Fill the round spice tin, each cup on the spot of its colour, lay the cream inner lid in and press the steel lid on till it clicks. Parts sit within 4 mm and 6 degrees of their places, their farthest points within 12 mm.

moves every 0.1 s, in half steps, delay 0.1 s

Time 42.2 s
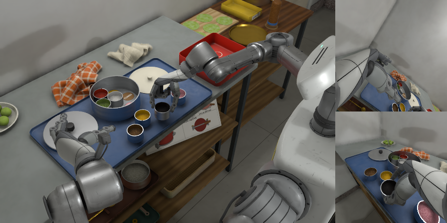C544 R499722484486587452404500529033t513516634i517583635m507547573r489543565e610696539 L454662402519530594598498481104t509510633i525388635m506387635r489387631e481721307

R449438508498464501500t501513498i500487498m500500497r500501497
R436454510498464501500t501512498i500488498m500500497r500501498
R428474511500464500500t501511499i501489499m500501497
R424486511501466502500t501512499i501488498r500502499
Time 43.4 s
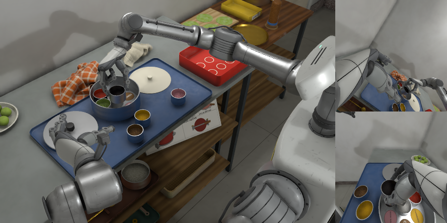C544 R458711491523586454411500455034t513516634i516584635m507548568r489547560e554680515 L453662402519530594598498481104t509510633i525388635m506387635r489387631e481721307

R504502503503500501500t501515498i502485498
Rt501515498
Rt501516498
Rt501516498
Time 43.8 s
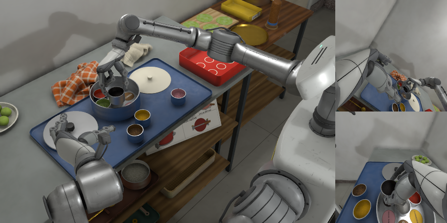C544 R458712491523586455411500454034t513516634i516584636m507548568r489547560e554680515 L454662402519530594598498481104t509510633i525388635m506387635r489387631e481721307

Rt501516498
Rt501516498
Rt501516498
R504504500t501516498
R504518498t501516498
R504532498t501516498
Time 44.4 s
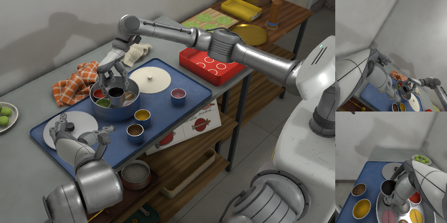C544 R458713491523587455411500455034t513516634i516584636m507548568r489547560e554681515 L454662402519530594598498481104t509510633i525388635m506387635r489387631e481721307

R504544498t501516498
R504550500t501516498
R504550500t501516498e497520493
R504544498t501516498
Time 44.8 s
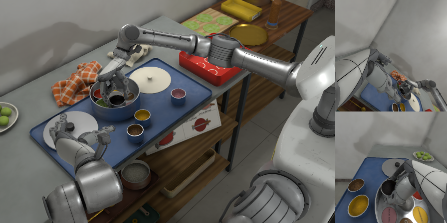C544 R458723491523586455411500455034t513516634i516584636m507548568r489547560e554686515 L454662402519530594598498481104t509510633i525388635m506387635r489387631e481721307

R504532498t501516498
R504520500t501516498
R503510501t501516498
R503502501t501516498
